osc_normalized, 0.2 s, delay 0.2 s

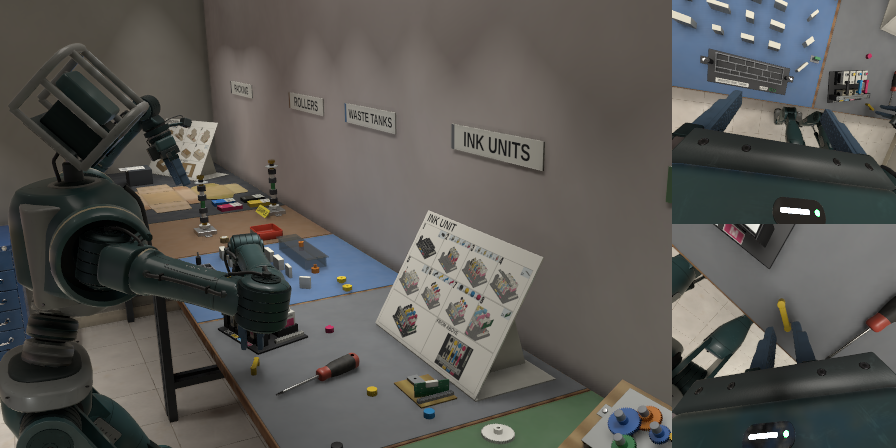R 328 -147 64, 0 1 -100, 89 -45 -1, 24. L 316 387 319, 33 -16 -93, -3 -99 16, 110. Base. Camera -49 -1510 703, 38 89 -27, 92 -40 -4

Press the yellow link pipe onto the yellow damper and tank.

[0.001, 0.001, -0.002, 0.004, -0.007, 0.003, 0.57, 0.000, 0.000, 0.000, 0.000, 0.000, 0.000, -1.00, 0.000, 0.000, 0.000]
